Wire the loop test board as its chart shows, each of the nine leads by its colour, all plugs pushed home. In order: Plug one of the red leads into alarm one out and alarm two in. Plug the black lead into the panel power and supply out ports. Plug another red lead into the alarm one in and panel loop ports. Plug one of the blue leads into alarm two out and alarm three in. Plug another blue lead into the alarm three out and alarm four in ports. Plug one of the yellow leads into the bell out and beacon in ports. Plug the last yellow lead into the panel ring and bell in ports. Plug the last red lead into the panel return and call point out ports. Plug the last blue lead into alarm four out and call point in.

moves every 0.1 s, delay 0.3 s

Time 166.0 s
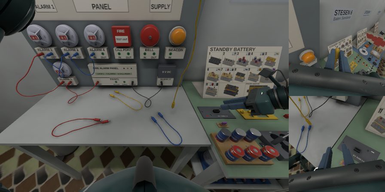C540 R583574323451571550572500570028e634539224 L549473349573534559563500422011e448493294 E500540

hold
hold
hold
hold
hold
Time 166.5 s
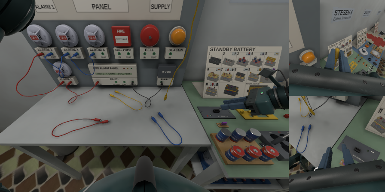C540 R583574323451571550572500570028e634539224 L549473349573535559563500422011e448493294 E500540

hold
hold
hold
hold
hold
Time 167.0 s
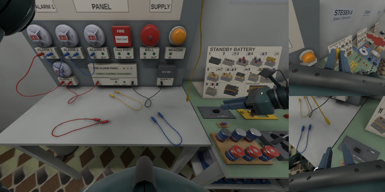C540 R583574323451571550572500570028e634539224 L549473349573534559563500422011e448493294 E500540

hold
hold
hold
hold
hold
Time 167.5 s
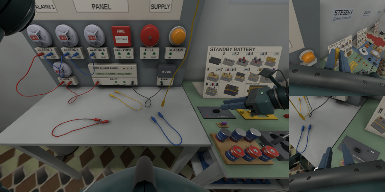C540 R583574323451571550572500570028e634539224 L549473349573535559563500422011e448493294 E500540

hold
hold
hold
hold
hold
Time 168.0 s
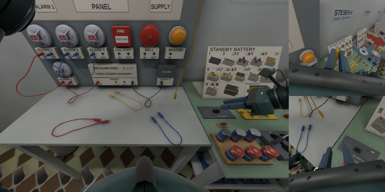C540 R583574323451571550572500570028e634539224 L549473349573534559563500422011e448493294 E500540

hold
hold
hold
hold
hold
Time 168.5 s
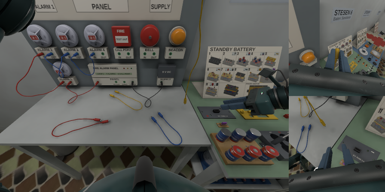C540 R583574323451571550572500570028e634539224 L549473349573534559563500422011e448493294 E500540

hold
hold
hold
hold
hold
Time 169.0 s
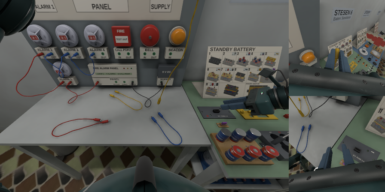C540 R583574323451571550572500570028e634539224 L549473349573535559563500422011e448493294 E500540

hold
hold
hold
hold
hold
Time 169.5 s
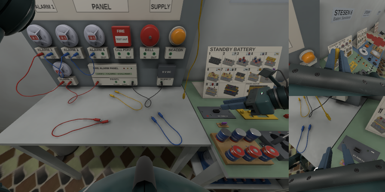C540 R583574323451571550572500570028e634539224 L549473349573534559563500422011e448493294 E500540

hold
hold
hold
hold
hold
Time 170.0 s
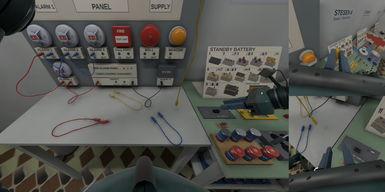C540 R583574323451571550572500570028e634539224 L549473349573534559563500422011e448493294 E500540

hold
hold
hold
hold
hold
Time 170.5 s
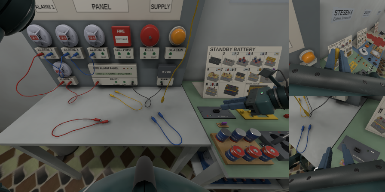C540 R583574323451571550572500570028e634539224 L549473349573535559563500422011e448493294 E500540

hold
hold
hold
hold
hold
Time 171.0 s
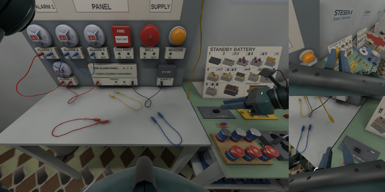C540 R583574323451571550572500570028e634539224 L549473349573534559563500422011e448493294 E500540

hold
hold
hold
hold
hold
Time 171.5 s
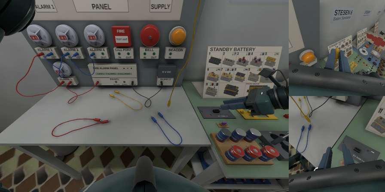C540 R583574323451571550572500570028e634539224 L549473349573534559563500422011e448493294 E500540

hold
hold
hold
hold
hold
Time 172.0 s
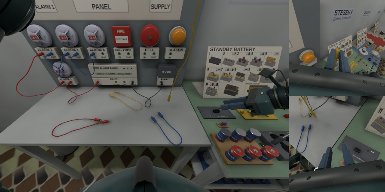C540 R583574323451571550572500570028e634539224 L549473349573535559563500422011e448493294 E500540

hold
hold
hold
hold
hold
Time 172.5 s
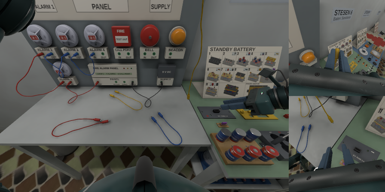C540 R583574323451571550572500570028e634539224 L549473349573534559563500422011e448493294 E500540

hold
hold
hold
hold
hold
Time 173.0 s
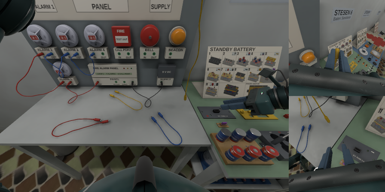C540 R583574323451571550572500570028e634539224 L549473349573534559563500422011e448493294 E500540

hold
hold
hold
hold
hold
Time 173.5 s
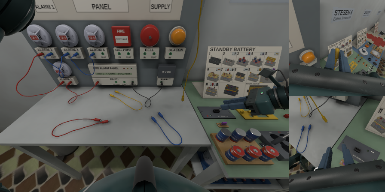C540 R583574323451571550572500570028e634539224 L549473349573534559563500422011e448493294 E500540

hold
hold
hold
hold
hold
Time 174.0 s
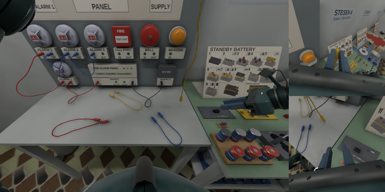C540 R583574323451571550572500570028e634539224 L549473349573534559563500422011e448493294 E500540

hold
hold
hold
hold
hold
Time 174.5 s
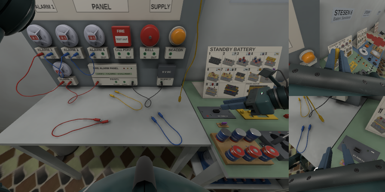C540 R583574323451571550572500570028e634539224 L549473349573534559563500422011e448493294 E500540

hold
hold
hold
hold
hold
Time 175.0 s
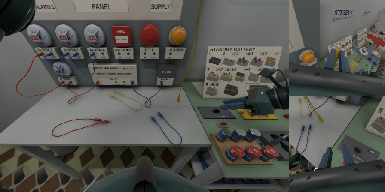C540 R583574323451571550572500570028e634539224 L549473349573534559563500422011e448493294 E500540

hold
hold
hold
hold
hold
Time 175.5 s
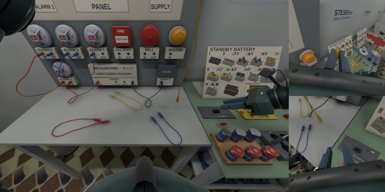C540 R583574323451571550572500570028e634539224 L549473349573534559563500422011e448493294 E500540

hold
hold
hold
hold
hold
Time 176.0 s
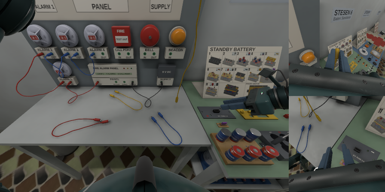C540 R583574323451571550572500570028e634539224 L549473349573534559563500422011e448493294 E500540

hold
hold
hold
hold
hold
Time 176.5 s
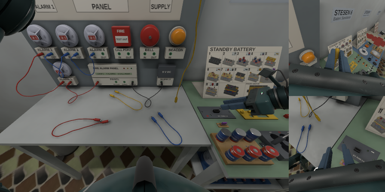C540 R583574323451571550572500570028e634539224 L549473349573534559563500422011e448493294 E500540

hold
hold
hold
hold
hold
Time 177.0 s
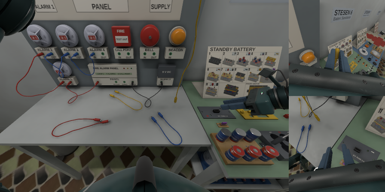C540 R583574323451571550572500570028e634539224 L549473349573534559563500422011e448493294 E500540

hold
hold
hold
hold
L500506501
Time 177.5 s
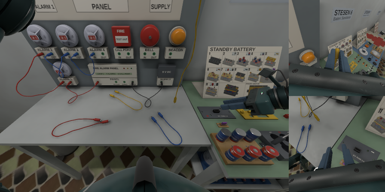C540 R583574323451571550572500570028e634539224 L549473349573534559563500422011e448493294 E500540

L500512500
L501520495499500501500
L503526488498500502500
L506531478497500503500
L509531470497500504500
L511530465496500505500
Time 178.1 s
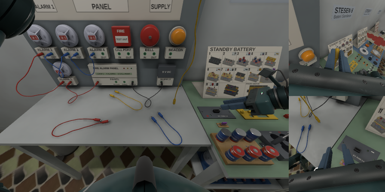C540 R583574323451571550572500570028e634539224 L549478348573535559563500422011e445495295 E500540

L512531463496500506500
L512531463496500506500
L511531463496500505500
L511531463495500505500e510493494
L511531464496500505500e512493493
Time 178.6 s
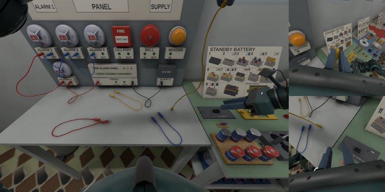C540 R583574323451571550572500570028e634539224 L554496331569544557563500423011e444494295 E500540

L507531468496500505500e510496496
L500531475496500504500
L488531488497500503500
L476532501498500503500
L467532511498500502500
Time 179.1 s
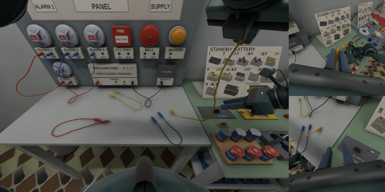C540 R583574323451571550572500570028e634539224 L559513312565555553564500423011e449490292 E500540

L462532515498500502500
R500499501500504499500 L461532517498500502500
R501498503499510499500 L461532517498500502500e461518505
R501497505498517498500 L460533517498500503500e461518502
R501496507497523497500 L461532516e462520500
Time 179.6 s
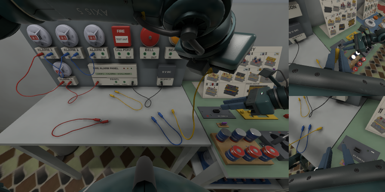C540 R583574323451571550572500570028e634539224 L545530313562559551564500423011e437496296 E500540

R501495508496526498500 L461532517499500502500e463522498
R501494509496528499500 L460532517498500502500e463523495
R501494509496528499500 L461532517498500502500e464523493
R499495508495528499500 L461532517498500502500e465522490
R490499509495528499500 L461532517498500502500e467522488
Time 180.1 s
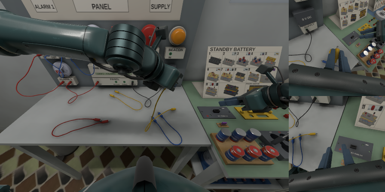C540 R584572326473575561591500541028e635539227 L523548322560563549564500423011e415508298 E500540

R479501510496527500500 L460532517499500502500e468522485
R465504510496524500500e481499570 L461532517499500502500e471520484
R455507511496523500500e470497578 L461532516498500502500e474518483
R451508511496523501500 L460532517498500502500e478516483
R450509510496523501500 L460531517499500502500e480515483
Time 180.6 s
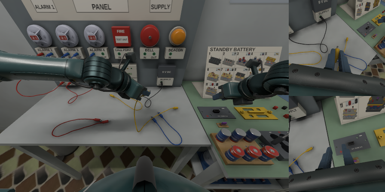C540 R580571331506580560600500490028e633539250 L502566332558566547563500423011e396520292 E500540

R450509510497522501500e446495560 L463530516499499502500e483514485
R449509510497522502500e443485550 L466528514e487512487
R451508510497521502500e443475539 L474521511499500501500
R456507508498519502500e446473528 L483513507
R466506506499515502500e457479518 L491506503
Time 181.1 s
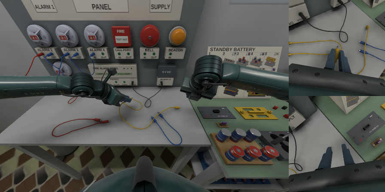C540 R554575337528584547586499450028e610538289 L480583341555570546564500423011e384530282 E500540

R478503504499509502500e473486509 L498501501
R489501502499504501500e486493504
hold
L500500500
hold
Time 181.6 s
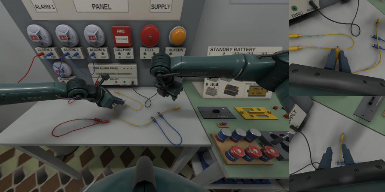C540 R533578341538586533566499425028e584526303 L472590345555570545564500423011e381532279 E500540

R501501501500501501500
R506507502499505502500e504497498
R513514503498510503500e506496497
R520521504497515505500e510505497
R525528505496519507500
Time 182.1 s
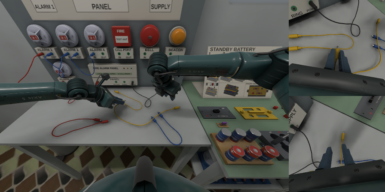C540 R532578341538587532565500424028e583526304 L472590345555570545564500423011e381532279 E500540

R525531505496518506500
R521529505498514505500
R514526504
R508521502500499501487
R503513501500488500500
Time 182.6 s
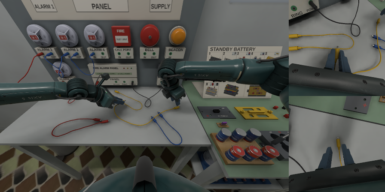C540 R543591344536592516541500409028e589530302 L472590345555571545564500423011e381532279 E500540

R500506500500479500500
R499502500500473500500
R499500500500470500500
R499501499500474500500
R499502499500480500500
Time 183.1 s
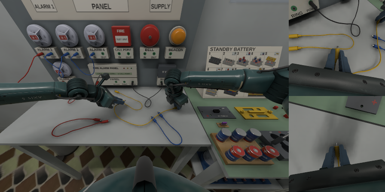C540 R547600345532593519551500414015e594535300 L472590345555570545564500423011e381532279 E500540

R500502500500488500500
R500503500500496500496e503496498
Re500497500
hold
hold
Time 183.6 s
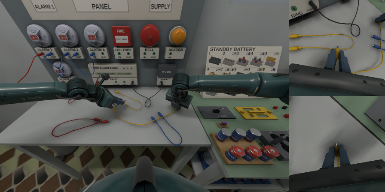C540 R547601345522593531582500443015e601535296 L472590345555570545564500423011e381532279 E500540

R500503500501500500500
R500502500507500495500
R500502500514501490500
R499502499519501487500
R499502498522500485500
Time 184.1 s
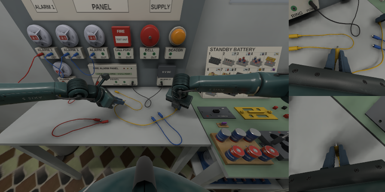C540 R547601345522592532583500444013e601534296 L472590345555570545564500423011e381532280 E500540

R499502498521500486500
R499503498515500490505
R499504499502501498500
R501505499491501505500
R502505499491501506500
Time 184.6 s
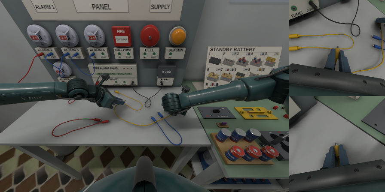C540 R546600345542568561583500444013e592535301 L472590345555570545564500423011e382532280 E500540

R501504499
hold
hold
hold
hold
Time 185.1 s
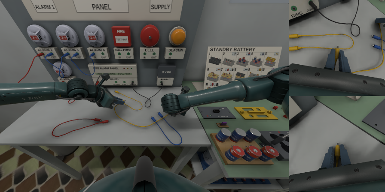C540 R546600345540570559582500443018e593535301 L472590345555570545564500423011e382532280 E500540

R501504499499500501482
hold
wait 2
R499501500 L500499500
R499496500 L500497500
R500486500e502489498 L500491501
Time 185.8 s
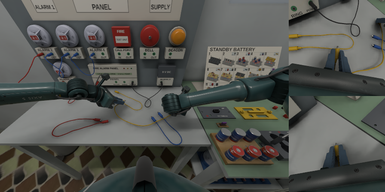C540 R546600345540570559583500444012e593535301 L472590345555570545564500423011e381532280 E500540

R501473501e504482496 L501484501500499500500
R501463501500499500500e504479494 L502475501500498500500
R501457502500498500500 L504466503500496500500
R501452503500497500500 L505459504500495500500
R502448503500496500500 L505455504499494500500
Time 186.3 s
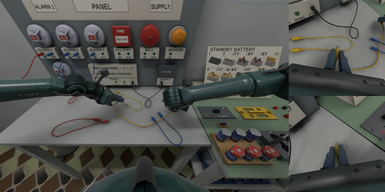C540 R546592345540571559583500444012e594530299 L472584345554571546564500424011e381530279 E500540

R502447503500496500500 L505453505499494500500e507477501
R501448504500496500500 L506453505500494500500
R501447504500496500500e504476487 L506452505501493500500
R502447504500496499500e503477487 L505453504500494500500
R502448504501495499500e503480487 L505453505500493500500
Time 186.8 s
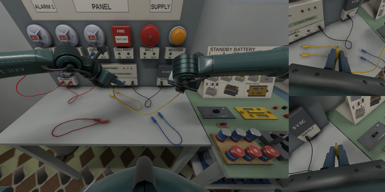C540 R547564346535571561587500450012e599518293 L475561347549571551572500430011e384521279 E500540

R502450504501495500500 L508454505500492500500
R504458503500493500500 L515462505500490500500
R507471504500489500500 L523474506500485500500
R511483505501486500500 L532484507501479501500e544465513
R513493504501483500500 L541493507501475501500e558463514
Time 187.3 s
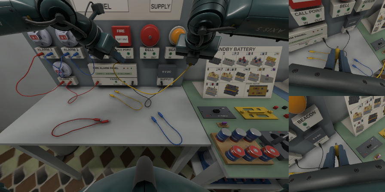C540 R548535348530570564591500458012e601506286 L479535350542571557581500441011e390508280 E500540

R514499504501482500500 L544499508501474500500
R514500506500483501500 L544502510501475500500
R512500509500486500500 L540506516500479500500
R510501513501491500500 L532511524500486500500
R507502517500495500500 L524515532501493499500
